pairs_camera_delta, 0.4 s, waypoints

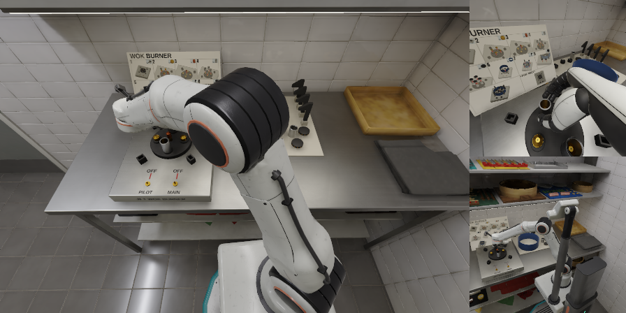R -263 -140 835, -32 22 92, 77 -50 39, 44, tips 21 34 177, 33 99 178, 9 99 178, -14 58 89, -30 56 82. Base. Camera 711, 0 -61 -80

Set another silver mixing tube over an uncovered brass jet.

position x=+0 y=-4 z=-5 rotation rx=-0.1 ry=-0.3 rz=-0.2 grip=+7 thumb thumb_x=+1 thumb_y=-4 thumb_z=+0 index index_x=+0 index_y=+4 index_z=+0 middle middle_x=+0 middle_y=+4 middle_z=+0 ring ring_x=+0 ring_y=+0 ring_z=+4 little little_x=+0 little_y=+0 little_z=+2 | base forward=+0 left=+0 turn_left=+0.0
